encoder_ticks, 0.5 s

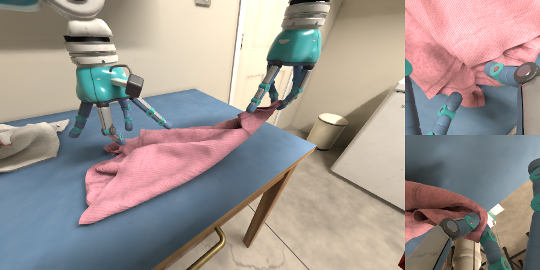R joints 95 88 -102 135 92 -67 -121, 330 -324 138, 1 0 -100, -100 -7 -1, 0, tips 0 1 123, 75 0 122, 0 10 126, -83 0 119. L joints 81 18 -72 82 -100 89 -119, 438 -12 91, 0 0 -100, -95 31 0, 38, tips 0 26 123, 90 0 114, 0 -26 123, -90 0 114. Torso joints 436. Base. Head -29 34. Camera 154 -42 246, 72 -39 -57, -48 -88 0
3131,3049,887,3581,3096,1282,666,0,0,1,123,75,0,122,0,10,126,-83,0,119,2973,2247,1225,2978,916,3059,691,38,0,26,123,90,0,114,0,-26,123,-90,0,114,436,0,0,2048,1723,2440

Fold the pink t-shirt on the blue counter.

3131,3050,887,3580,3096,1282,665,0,0,28,100,75,0,122,0,-32,86,-85,0,117,2974,2226,1218,2952,912,3052,670,38,0,25,123,94,0,110,0,-26,123,-94,0,110,436,0,0,2048,1723,2439
